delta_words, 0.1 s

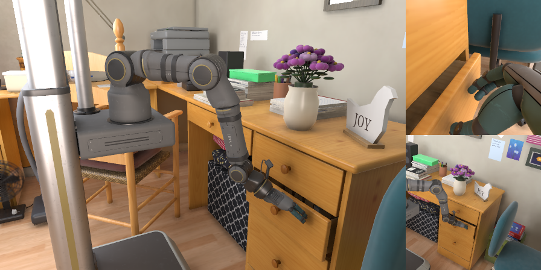R 290 489 750, 63 71 30, 43 1 -90, 46, tips 13 10 104, 18 68 105, 3 68 105. Camera 587, 0 30 95, 100 0 0

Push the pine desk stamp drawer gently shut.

R right 24 up 2 away 12 ccw 1 tipright 1 open 1t500499500i503503500m500500500
